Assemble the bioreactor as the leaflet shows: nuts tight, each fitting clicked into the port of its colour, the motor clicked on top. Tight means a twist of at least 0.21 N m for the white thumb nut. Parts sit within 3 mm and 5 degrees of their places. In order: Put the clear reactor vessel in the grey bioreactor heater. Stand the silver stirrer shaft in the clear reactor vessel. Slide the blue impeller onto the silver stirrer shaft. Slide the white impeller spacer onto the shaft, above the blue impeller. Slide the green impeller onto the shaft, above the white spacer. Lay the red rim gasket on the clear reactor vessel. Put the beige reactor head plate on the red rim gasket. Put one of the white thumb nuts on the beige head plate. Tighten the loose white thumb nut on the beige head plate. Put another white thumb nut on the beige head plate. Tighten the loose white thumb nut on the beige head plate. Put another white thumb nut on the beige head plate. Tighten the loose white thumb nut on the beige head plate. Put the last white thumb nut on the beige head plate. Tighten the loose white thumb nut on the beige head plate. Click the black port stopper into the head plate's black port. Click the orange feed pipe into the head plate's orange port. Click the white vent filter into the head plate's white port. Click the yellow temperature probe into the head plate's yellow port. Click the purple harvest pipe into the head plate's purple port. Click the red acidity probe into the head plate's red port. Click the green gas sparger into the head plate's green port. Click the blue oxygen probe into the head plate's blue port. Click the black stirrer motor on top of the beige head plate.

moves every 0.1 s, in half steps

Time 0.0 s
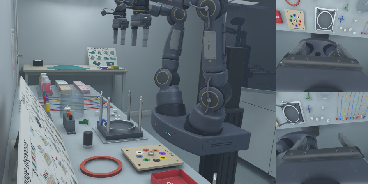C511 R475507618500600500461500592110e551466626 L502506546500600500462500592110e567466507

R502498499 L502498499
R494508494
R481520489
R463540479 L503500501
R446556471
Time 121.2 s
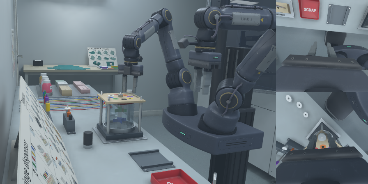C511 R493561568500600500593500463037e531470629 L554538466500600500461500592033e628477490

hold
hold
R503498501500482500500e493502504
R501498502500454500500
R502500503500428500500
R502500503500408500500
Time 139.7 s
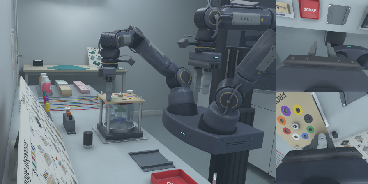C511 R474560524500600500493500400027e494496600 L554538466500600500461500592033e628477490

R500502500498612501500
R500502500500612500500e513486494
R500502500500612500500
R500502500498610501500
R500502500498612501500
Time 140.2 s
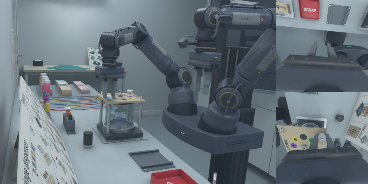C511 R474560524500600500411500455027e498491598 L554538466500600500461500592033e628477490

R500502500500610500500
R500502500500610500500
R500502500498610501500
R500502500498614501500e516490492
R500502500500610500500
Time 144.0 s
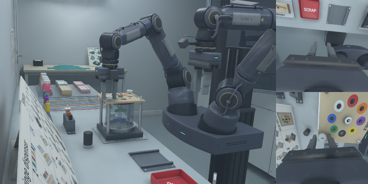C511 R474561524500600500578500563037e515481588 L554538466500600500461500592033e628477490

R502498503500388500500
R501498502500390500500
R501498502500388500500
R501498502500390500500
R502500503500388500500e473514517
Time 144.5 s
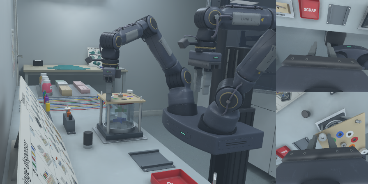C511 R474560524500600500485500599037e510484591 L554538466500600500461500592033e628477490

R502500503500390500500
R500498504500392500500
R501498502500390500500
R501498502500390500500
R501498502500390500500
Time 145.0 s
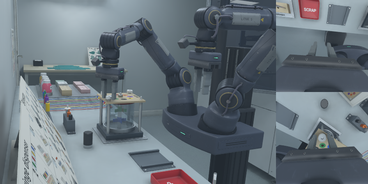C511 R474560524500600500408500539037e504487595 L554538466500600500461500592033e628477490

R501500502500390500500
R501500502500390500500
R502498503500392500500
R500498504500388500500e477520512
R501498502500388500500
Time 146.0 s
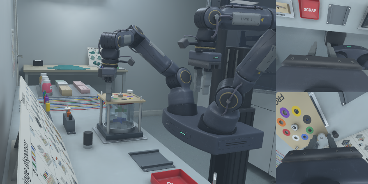C511 R474560524500600500510500400037e494496599 L554538466500600500461500592033e628477490

R501498502498408501500
R501500502500434500500
R501498502500464500500
R502498503500488500500
hold
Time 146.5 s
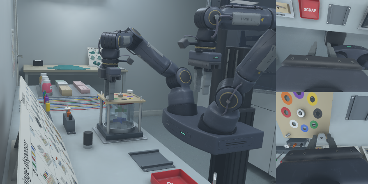C511 R474560524500600500550500413037e491499601 L554538466500600500461500592033e628477490

hold
R501498502500500500463
hold
hold
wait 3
R503500501500502500500
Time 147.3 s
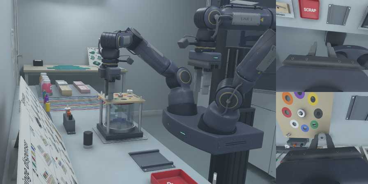C511 R474560524500600500550500413027e491499600 L554538466500600500461500592033e628477490

R503500501498524501500
R503500501498552501500
R503500501500580500500
R503500501499600498500
R503500501499610498500e513486494
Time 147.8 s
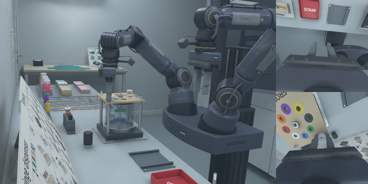C511 R474560524500600500497500400027e494495600 L554538466500600500461500592033e628477490

R502500499500610500500
R502500499498608501500
R502500499498608501500
R502500499498610501500
R502500499498612501500
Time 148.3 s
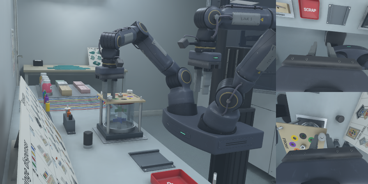C511 R474560524500600500413500451027e499491598 L554538466500600500461500592033e628477490

R502500499498612501500e515488493
R502500499498610501500
R502500499498612501500
R501500497498610501500
R499500498498608501500
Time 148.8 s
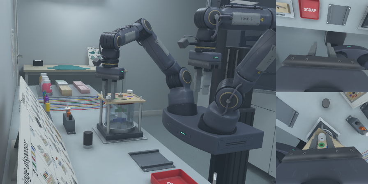C511 R474560524500600500414500550027e504487595 L554538466500600500461500592033e628477490

R499500498498610501500
R499500498498612501500
R499500498498610501500
R500500500499612503500
R500500500499612503500e516492488
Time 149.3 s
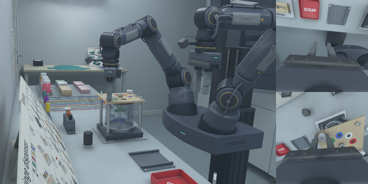C511 R474560524500600500489500599027e510483591 L554538466500600500461500592033e628477490

R500500500500610500500
R500500500500610500500
R500500500500610500500
R500500500500612500500
R500500500500612500500
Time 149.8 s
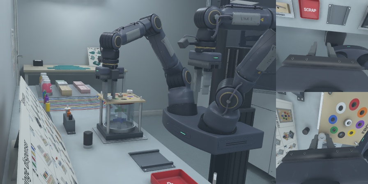C511 R474560524500600500585500552027e515481588 L554538466500600500461500592033e628477490

R500500500500610500500
R500500500501590502500
R501500502500566500500
R501500502498536501500
hold
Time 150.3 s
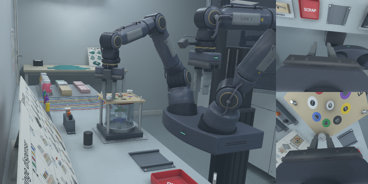C511 R474560524500600500599500483027e519480584 L554538466500600500461500592033e628477490

R501500502500502500500
hold
hold
R501500502500500500515
R501500502500500500510
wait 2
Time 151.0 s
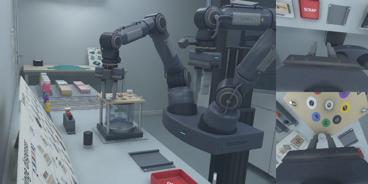C511 R474561524500600500598500482037e519480584 L554538466500600500461500592033e628477490

hold
hold
R501498502498498501500
R501498502498476501500
R500498504500448500500
R500498504500422500500
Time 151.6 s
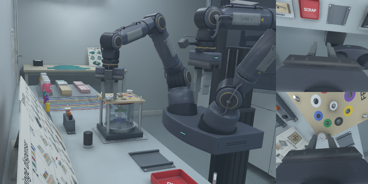C511 R474561524500600500600500501037e518480585 L554538466500600500461500592033e628477490

R499498503500402500500
R501498502500392500500e474510519
R501500502500388500500
R502500503500388500500
R502498503500390500500
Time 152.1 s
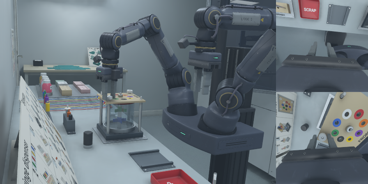C511 R474561524500600500554500584037e512482590 L554538466500600500461500592033e628477490

R502498503500392500500
R499498503500392500500
R501500502500390500500
R501500502500390500500
R502500503500392500500e475514513
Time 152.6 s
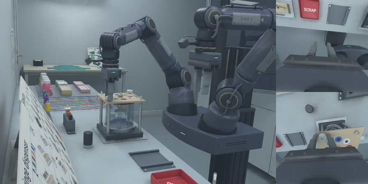C511 R474561524500600500456500590037e507485593 L554538466500600500461500592033e628477490

R501498502500390500500
R501498502500392500500
R501498502500390500500
R502500503500388500500
R500500504500392500500
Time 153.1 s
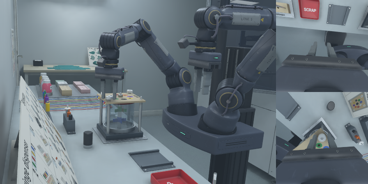C511 R474560524500600500402500519037e502489596 L554538466500600500461500592033e628477490

R502498503500388500500
R501498502498392501500e478520510
R501500502498390501500
R501500502500390500500
R501498502501390502500
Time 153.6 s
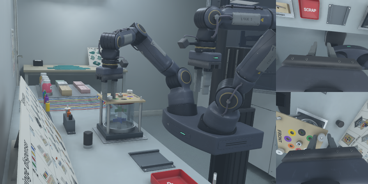C511 R474561524500600500434500425037e496493599 L554538466500600500461500592033e628477490

R501498502501392502500
R502498503500392500500
R501498502500394500500e479522509
R500500504500410500500
R501500502500434500500
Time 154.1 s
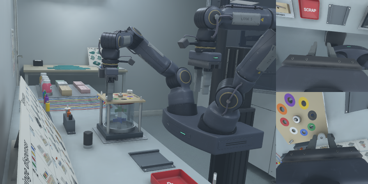C511 R474561524500600500534500406037e492498600 L554538466500600500461500592033e628477490

R501498502500462500500
hold
hold
R502500503500500500464
hold
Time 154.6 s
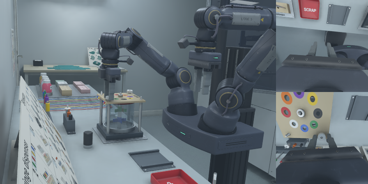C511 R474561524500600500550500413037e491499600 L554538466500600500461500592033e628477490

hold
R501498502
hold
hold
R503498501498502501500
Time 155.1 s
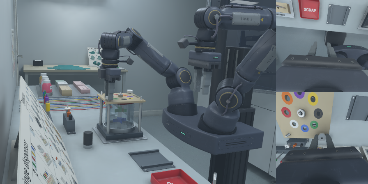C511 R474561524500600501550501413026e491499600 L554538466500600500461500592033e628477490

R503498501498524501500
R503498501499552498500
R503498501499580498500
R503498501498598501500
R502498499498606501500e513486494
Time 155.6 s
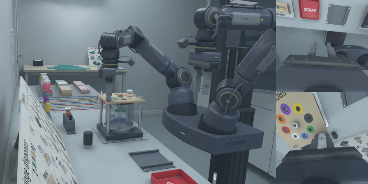C511 R474561524500600500496500400026e494496600 L554538466500600500461500592033e628477490

R502498499500610500500
R502498499499610498500
R502498499498610501500
R502498499498612501500
R502498499498608501500
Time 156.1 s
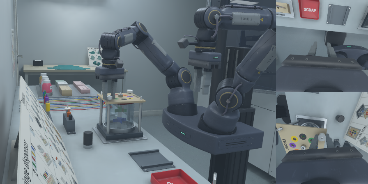C511 R474561524500600500418500443026e499491598 L554538466500600500461500592033e628477490

R500498500500610500500
R500498500500610500500e513490491
R500498500498608501500
R500498500498608501500
R501498502498610501500
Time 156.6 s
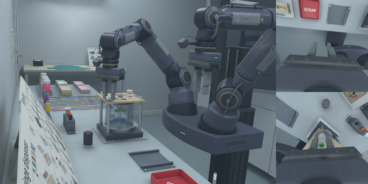C511 R474561524500600500413500550025e503487595 L554538466500600500461500592033e628477490

R501498502498612501500
R501498502500610500500
R502498499500610500500
R502498499498610501500
R502498499498608501500
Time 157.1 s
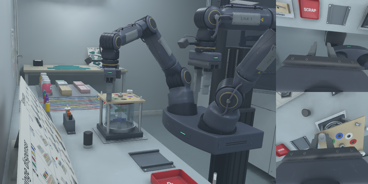C511 R474561524500600500499500600025e509484592 L554538466500600500461500592033e628477490

R502498499500610500500
R502498499500612500500e516494488
R502498499498610501500
R502498499500610500500
R502498499500610500500
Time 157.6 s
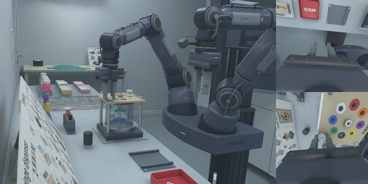C511 R474561524500600500585500552025e515481588 L554538466500600500461500592033e628477490

R502498499498608501500
R502498499500592500500
R502498499500566500500
R502498499498538501500
hold
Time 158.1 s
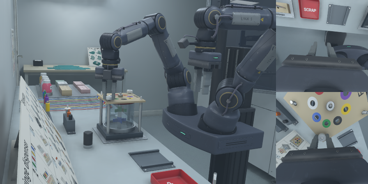C511 R474561524500600500599500483025e519480584 L554538466500600500461500592033e628477490

hold
R501498502500500500500
hold
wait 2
R501498502500500500500
hold
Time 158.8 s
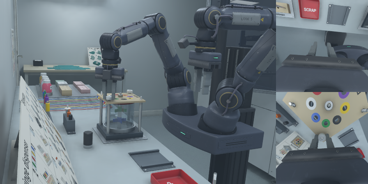C511 R474561524500600500598500481025e519480584 L554538466500600500461500592033e628477490

hold
hold
hold
R501498502500500500515
R501498502500500500512
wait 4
R502500503500484500500
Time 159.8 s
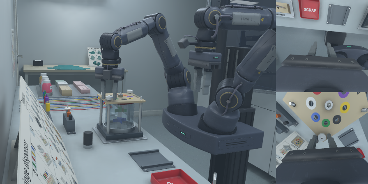C511 R474561524500600500598500481037e519480584 L554538466500600500461500592033e628477490

R501500502498456501500
R500498500498428501500
R499498503500406500500
R501498502500394500500
R501500502500390500500
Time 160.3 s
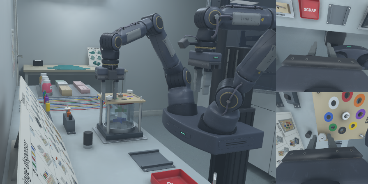C511 R474561524500600500587500549037e516481587 L554538466500600500461500592033e628477490

R502500503500392500500
R500498504500392500500
R499498503500390500500
R501498502500390500500
R502500503500390500500
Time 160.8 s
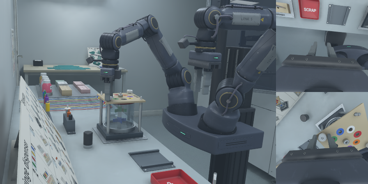C511 R474561524500600500505500600037e510483591 L554538466500600500461500592033e628477490

R502500503500388500500e474514515
R501498502500392500500
R501498502500390500500
R501498502500390500500
R501500502500390500500
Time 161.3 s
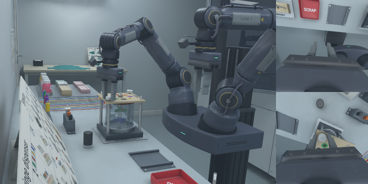C511 R474561524500600500416500554037e504486595 L554538466500600500461500592033e628477490

R502500503500390500500
R502498503501390502500
R499498503498392501500e477518512
R501498502500392500500
R502500503500390500500
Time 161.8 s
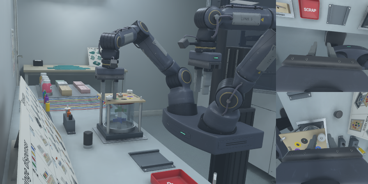C511 R474561524500600500410500456037e499491598 L554538466500600500461500592033e628477490

R501500502500390500500
R501498502500390500500
R501498502500390500500e479522509
R502500503498392501500
R502500503500388500500
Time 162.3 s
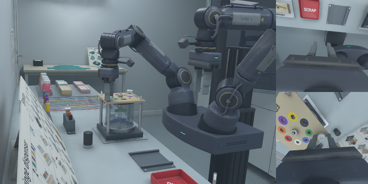C511 R474561524500600500491500400037e494496600 L554538466500600500461500592033e628477490

R501498502500400500500
R501498502500422500500
R499498503498450501500
R501498502498478501500
hold
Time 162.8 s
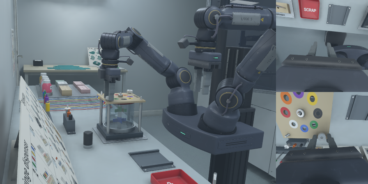C511 R473561524500600500550500413037e492498601 L554538466500600500461500592033e628477490

R501500502500500500500
hold
R502498503
R502498503500500500463
hold
hold
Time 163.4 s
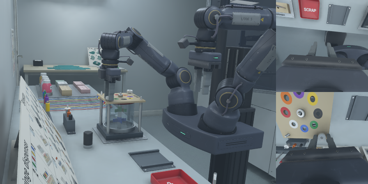C511 R474561524500600500550500413033e492498601 L554538466500600500461500592033e628477490

R501498502
hold
hold
R503498501500514500500
R503498501500542500500
R503498501500570500500e507492496
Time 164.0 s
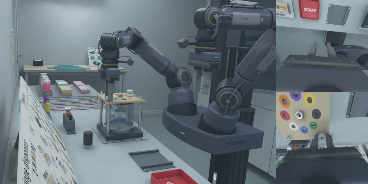C511 R474561524500600500537500407025e492497600 L554538466500600500461500592033e628477490

R503498501500592500500
R503498501500604500500
R503498501500610500500
R502498499500610500500
R502498499500610500500
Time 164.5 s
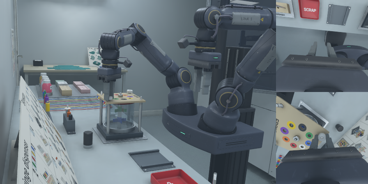C511 R474561524500600500446500416025e497493599 L554538466500600500461500592033e628477490

R502498499500610500500e515488493
R502498499500610500500
R502498499498612501500
R502498499498612501500
R502498499498610501500
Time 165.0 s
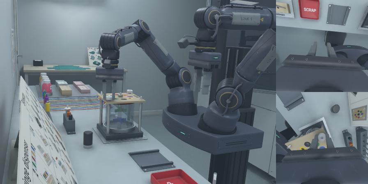C511 R474561524500600500400500503025e501489597 L554538466500600500461500592033e628477490

R501498497500612500500
R501498497500612500500
R499498498498612501500
R499498498498610501500e515490490
R499498498499612503500
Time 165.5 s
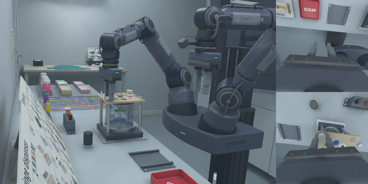C511 R474561524501600500451500587025e507485593 L554538466500600500461500592033e628477490

R499498498499612503500
R500498500500610500500
R500498500500610500500
R500498500501612502500
R500500500501610502500
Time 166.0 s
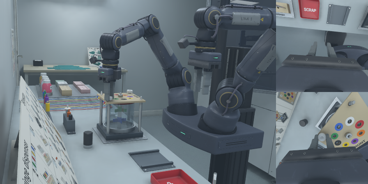C511 R474561524500600500550500587025e512482589 L554538466500600500461500592033e628477490

R500500500500610500500
R500500500500612500500
R500500500500610500500e517496486
R500500500500600500500
R501498502500578500500
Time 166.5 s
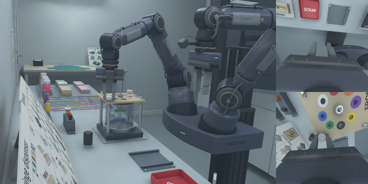C511 R474561524500600500600500504025e518480585 L554538466500600500461500592033e628477490

R501498502500548500500
R501498502500522500500
hold
hold
R501498502500500500515
R501498502500500500512
